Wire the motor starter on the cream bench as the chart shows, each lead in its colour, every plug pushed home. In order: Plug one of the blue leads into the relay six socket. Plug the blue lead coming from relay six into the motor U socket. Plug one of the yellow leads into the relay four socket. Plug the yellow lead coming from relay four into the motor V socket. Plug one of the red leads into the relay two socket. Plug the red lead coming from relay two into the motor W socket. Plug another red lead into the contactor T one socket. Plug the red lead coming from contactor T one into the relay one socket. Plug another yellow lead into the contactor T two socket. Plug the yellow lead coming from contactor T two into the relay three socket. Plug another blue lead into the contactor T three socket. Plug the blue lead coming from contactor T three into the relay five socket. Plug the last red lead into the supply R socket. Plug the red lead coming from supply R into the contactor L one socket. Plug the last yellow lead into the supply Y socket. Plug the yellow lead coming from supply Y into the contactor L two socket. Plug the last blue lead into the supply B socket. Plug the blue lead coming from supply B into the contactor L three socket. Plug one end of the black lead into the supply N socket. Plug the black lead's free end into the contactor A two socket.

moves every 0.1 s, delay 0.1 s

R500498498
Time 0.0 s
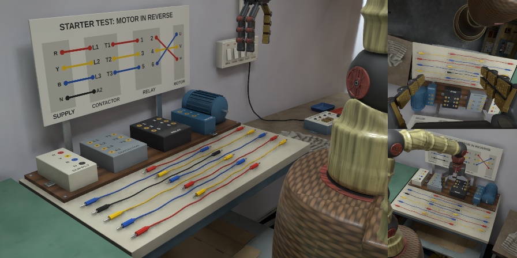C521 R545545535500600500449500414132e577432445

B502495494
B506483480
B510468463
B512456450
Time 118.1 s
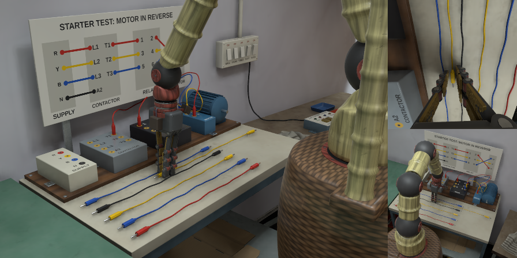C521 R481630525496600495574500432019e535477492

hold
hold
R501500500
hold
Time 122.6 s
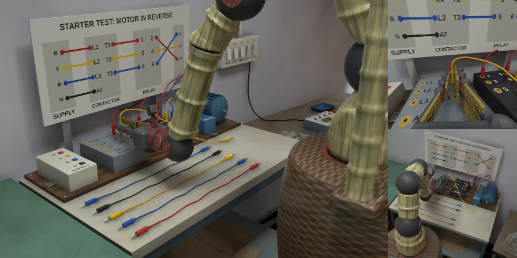C521 R448608555436507577577501564011e529507483

R502502499
R502501499
hold
hold
R502502499
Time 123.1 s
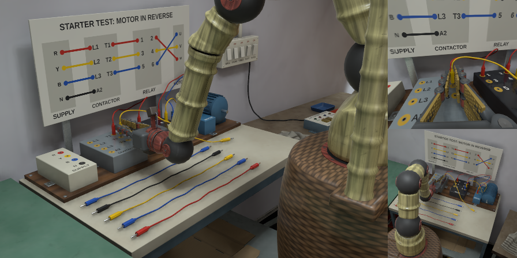C521 R448609555436506577577501564011e529508483

R502505499
R503506499
R503507499499500499500
R503506499498500498500
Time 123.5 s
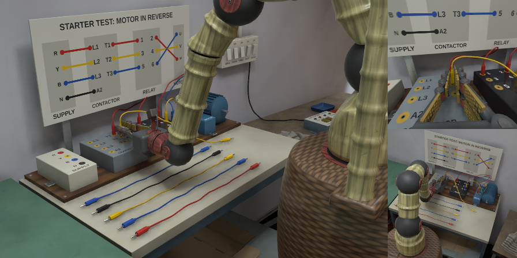C521 R448611555436506577577501564011e528510483

R504508498
R505509498
R505511497497500498500
R505513497
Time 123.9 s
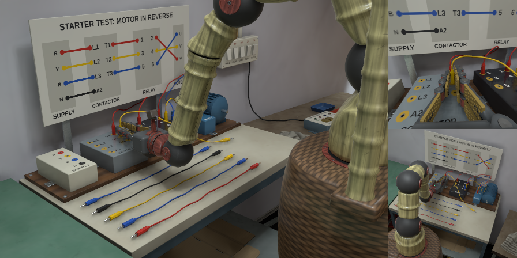C521 R448612555436506577577501564011e528511484

R506511497497500497500
hold
hold
R504506498498500498500
R502502499499500499510
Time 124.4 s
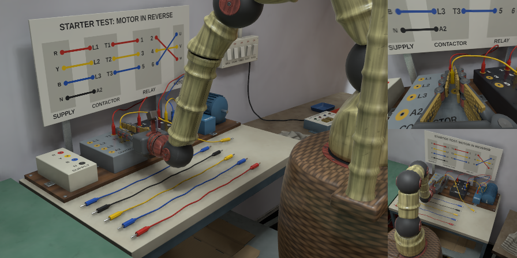C521 R448612555437507577577501564011e527511484

R502501499499500499509
Re506501497
hold
hold
